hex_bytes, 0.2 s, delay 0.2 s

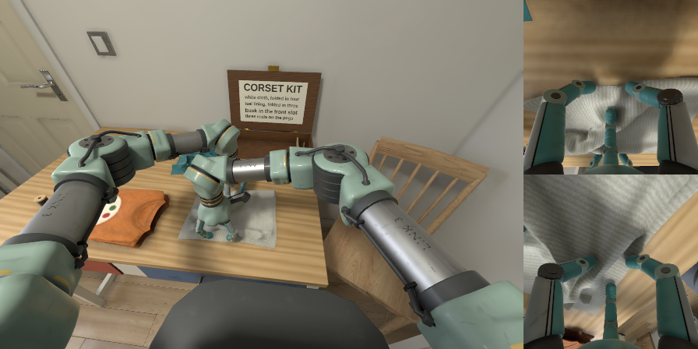R -125 537 325, 0 100 0, -11 0 -99, 50, tips 0 -33 146, 28 17 146, -29 17 147. L -106 537 488, 1 100 0, 92 -1 40, 50, tips 0 33 146, 29 -17 147, -28 -16 146. Base. Camera 553, 0 68 73, 100 0 0

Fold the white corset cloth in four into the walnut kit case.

80180B7F6800800800A5F800800800800800800800800800800800800800800800A6280080080080280E7F2800800800800800800
